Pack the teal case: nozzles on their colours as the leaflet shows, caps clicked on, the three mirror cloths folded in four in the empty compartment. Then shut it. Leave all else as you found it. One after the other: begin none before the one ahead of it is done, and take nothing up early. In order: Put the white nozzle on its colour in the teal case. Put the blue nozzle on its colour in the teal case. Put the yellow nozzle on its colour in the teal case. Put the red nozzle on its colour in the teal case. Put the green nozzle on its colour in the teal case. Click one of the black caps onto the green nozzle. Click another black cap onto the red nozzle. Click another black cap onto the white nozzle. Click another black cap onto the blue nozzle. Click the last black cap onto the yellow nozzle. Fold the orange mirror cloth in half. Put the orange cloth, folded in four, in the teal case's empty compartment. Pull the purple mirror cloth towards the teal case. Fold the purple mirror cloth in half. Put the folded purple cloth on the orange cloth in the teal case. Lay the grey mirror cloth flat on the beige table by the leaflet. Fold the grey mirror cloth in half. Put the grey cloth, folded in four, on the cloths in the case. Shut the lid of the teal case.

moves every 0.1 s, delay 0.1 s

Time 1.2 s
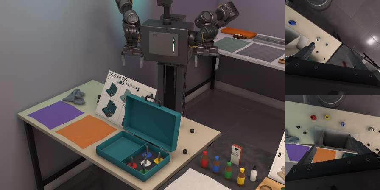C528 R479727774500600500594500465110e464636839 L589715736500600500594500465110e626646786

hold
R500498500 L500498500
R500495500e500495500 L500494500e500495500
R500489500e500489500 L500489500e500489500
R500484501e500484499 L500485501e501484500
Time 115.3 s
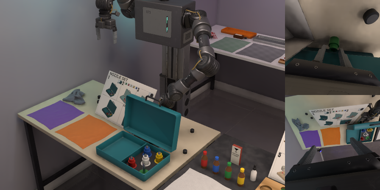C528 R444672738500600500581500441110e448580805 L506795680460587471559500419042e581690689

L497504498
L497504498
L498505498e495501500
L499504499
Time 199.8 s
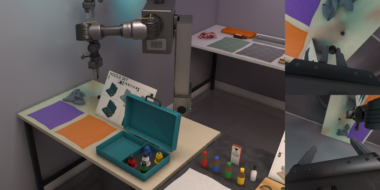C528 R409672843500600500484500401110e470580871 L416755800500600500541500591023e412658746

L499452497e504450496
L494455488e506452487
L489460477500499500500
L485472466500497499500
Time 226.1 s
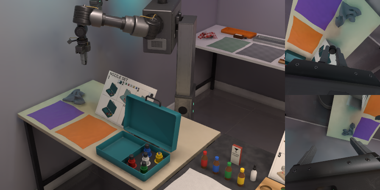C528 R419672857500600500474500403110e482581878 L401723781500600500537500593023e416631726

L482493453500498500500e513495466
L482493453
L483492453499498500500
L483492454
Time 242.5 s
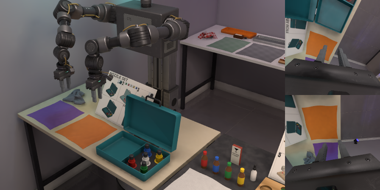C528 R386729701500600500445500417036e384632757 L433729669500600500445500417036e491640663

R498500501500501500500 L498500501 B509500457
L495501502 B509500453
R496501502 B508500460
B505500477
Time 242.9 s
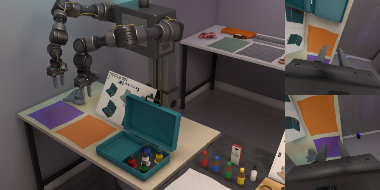C528 R372729714500600500434500425036e379632769 L415729678500600500435500424036e474640664

L504498499
R507498497 L507498497
hold
R501500499
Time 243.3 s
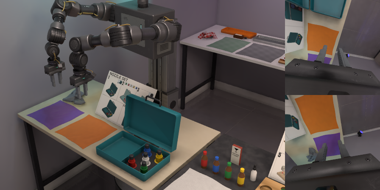C528 R371729717500600500432500426036e377632773 L412729679500600500433500426036e468640665

hold
hold
hold
hold
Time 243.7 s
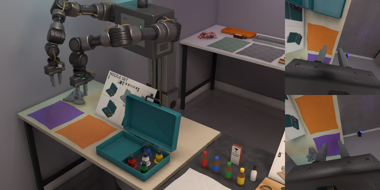C528 R370729717500600500432500426036e377632773 L412729679500600500433500426036e468640665

hold
hold
R499501500
R498505501e500504500 L498504501e500504500
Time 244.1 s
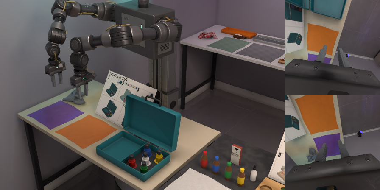C528 R371729716500600500433500426036e377632773 L413729679500600500433500426036e468640665

R499511501e500511500 L499511501e500511500
R501518500e500518500 L501519500e500518500
R501523499e500523500 L501524499e500523500
R500526499e499525499 L500526499e500525500
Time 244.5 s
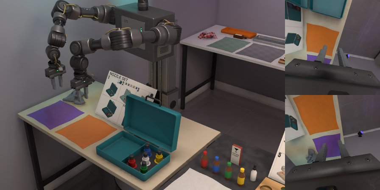C528 R371735717500600500432500426036e377636773 L412735679500600500433500426036e468645665

R500524500e499523500 L500524500e500523500
R500521501e500521500 L500521501e500521500
R500521501e500521500 L500520501e500521500
R501520501e500521500 L500520500e500521500
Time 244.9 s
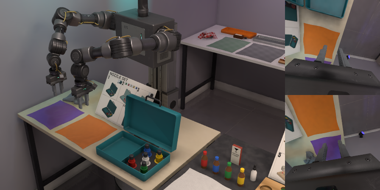C528 R370745717500600500432500426036e377646773 L412746679500600500433500426036e468655665

R501521500e500521500 L500521500e500521500
R500520500e500520500 L500520500e500520500
R500519500e500520500 L500519500e500519500
R500519500e500519500 L500519500e500519500
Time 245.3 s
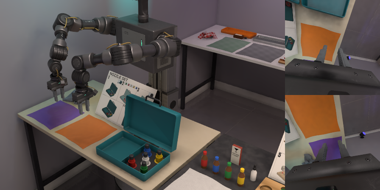C528 R371754717500600500432500426036e377655773 L412755679500600500433500426036e468664665

R500517500e500518500 L501517500e500518500
R500511500e501513501 L501511500e501514500
L500504500
hold
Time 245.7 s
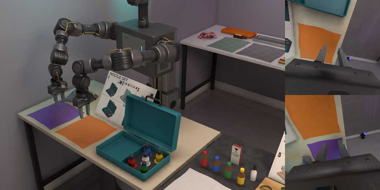C528 R370761717500600500432500426036e377663773 L412761679500600500433500426036e468671665

hold
R501501501
hold
R500503500 L500503500
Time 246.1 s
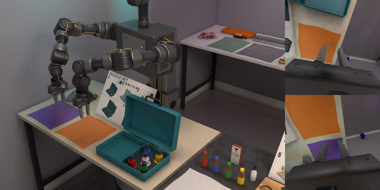C528 R371760717500600500432500426036e377663773 L412760679500600500433500426036e468671665

R499510499 L499510499
R498518498 L498518497
R497526496e497526495 L496526496
R496533495e498532493 L495532495
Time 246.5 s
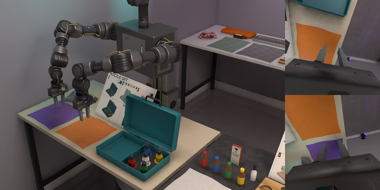C528 R370765716500600500433500426036e377666772 L412766678500600500433500426036e467674665

R496537495 L494536494
R496538495 L494538494
R496537495e503534492 L495537495
R496538495e505538493 L496537495
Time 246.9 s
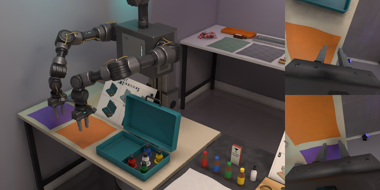C528 R368781714500600500432501426036e377679768 L409781676500600500433500426036e464685667

R497539496 L495539496
R497537497 L496537496
R499533498 L498533498
R500527500e506526497 L499527499
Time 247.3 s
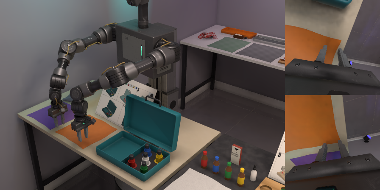C528 R367798712501600500432501426036e380694764 L407797674500600500433500426036e461697672

R500520500e505521499 L500520500
R500514500 L500513501
R500506500500499500500 L500507500
hold
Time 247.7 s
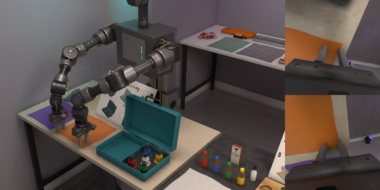C528 R367805712500600500433500426036e383703763 L407805674500600500433500426036e460704675

hold
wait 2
R500501500 L500501500
R500502500
R500503500 L501502501
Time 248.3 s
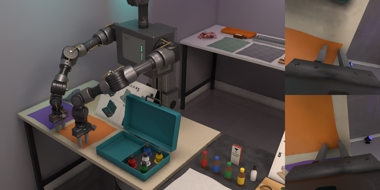C528 R367806712500600500433500426036e383703763 L407806674500600500433500426036e460704675

R500503500 L500503501
L500503500
R500503500 L500503500
R500503500
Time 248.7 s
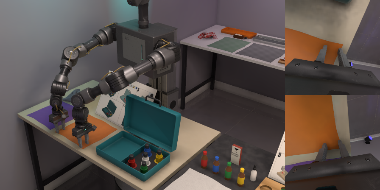C528 R367806712500600500433500426036e384704763 L407806674500600500433500426036e460705675

R500503500500500500492 L500503500500500500492
hold
hold
hold
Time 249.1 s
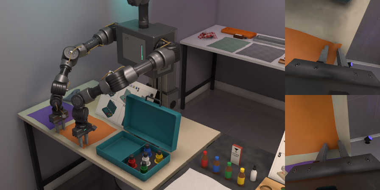C528 R367806712500600500433500426028e384704763 L407806674500600500433500426028e460705675

hold
R500502500
R500502500500500500495 L500503500500500500495
R500503500
hold
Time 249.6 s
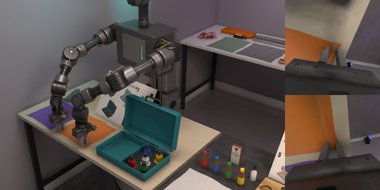C528 R367806712500600500433500426023e384704763 L407806674500600500433499426023e460705675

L500502500
R500502500500500500493 L500502500501500499493
L500503500
R500503500 L500503500500500500500
hold
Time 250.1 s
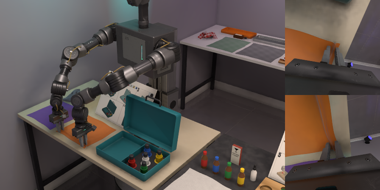C528 R367806712500600500433500426016e383704763 L407806674500600500433500426016e460705676

R500503500500500500495 L500503500500500500495
hold
hold
hold
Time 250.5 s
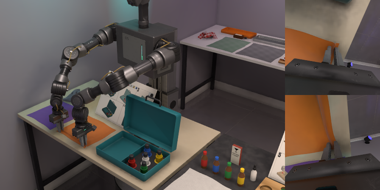C528 R367806712500600500433499426011e383704763 L407806674500600500433500426011e460705675

R500502500500500499494 L500503500500500500494
R500502500500500499494 L500503500500500500494
R499503500
hold
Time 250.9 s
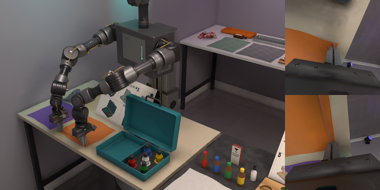C528 R367806712500600500433500426003e383704763 L407806674500600500433500426003e460705675

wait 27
L500504500
hold
L500503500
hold
hold
hold
hold
hold
hold
hold
hold
hold
hold
hold
hold
hold
hold
hold
hold
hold
hold
hold
hold
hold
hold
R501498502500500501500 L501499501
R502493503499500502500 L502494502499500501500
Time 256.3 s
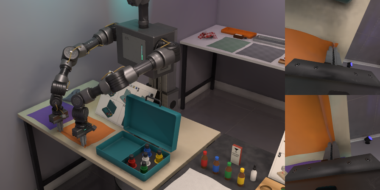C528 R367806712500600500433500426003e383704763 L407806674500600500433500426003e460705675

R502487503498500502500 L503487503498501502500
R504482504498500502500 L505482504497501502500
R506480506497500503500 L506480507497500503500
R507481509497500503500 L508481508497500503500
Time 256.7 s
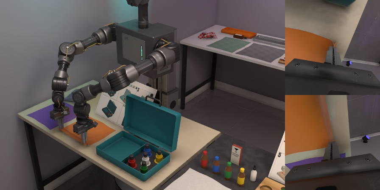C528 R368800714497600497433496426003e379698767 L409800676497600496433495426003e462701671

R509482510497500503500 L509482510497500502500
R510484511497500503500 L510484511497500502500
R511487513497500502500 L511486513497500503500
R512488514497500502500 L513488514497500502500
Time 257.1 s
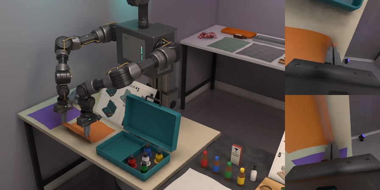C528 R372793718492599492433489426003e372691774 L413793680492599492433489427003e466695665

R514490515497500502500 L514490515497500502500
R514491515497500502500 L514492515497500502500
R514493516497500502500 L515494515497500502500e502494498
R514496516498500502500 L514496516498500502500e500495500
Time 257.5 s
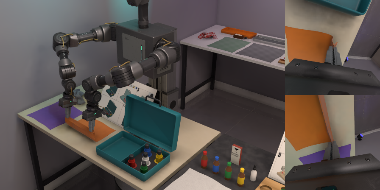C528 R378789724488599487434483427003e368687781 L419789686489599487434483427003e469692663

R515498517498500502500 L515497516498500502500e499498501
R515499517498500503500 L515499516497500502500e498500501
R514500516497500503500 L515500516497500502500e496501504
R514502516497500502500 L515502517497500502500e495503504
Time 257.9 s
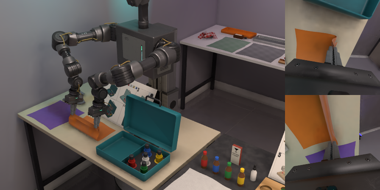C528 R385787731484597484435477428003e366686784 L425788693485598484434478428003e468691663

R515506517497500502500 L515505516497500502500e493504507
R514507516497500503500 L514507516497500502500e491506510
R513508515498500503500 L513509515497500502500e488502513
R513511514498500502500 L513511514497500502500e486500514
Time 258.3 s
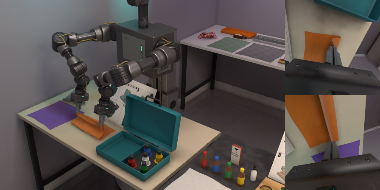C528 R391790738481596479436472429003e366688786 L432790700482596479435473429003e466692666

R512513513497500502500 L513512513497500503500e487504515
R511515513497500503500 L512514513497500503500
R510516511498500502500 L510517511
R508518509 L509519509499500500500
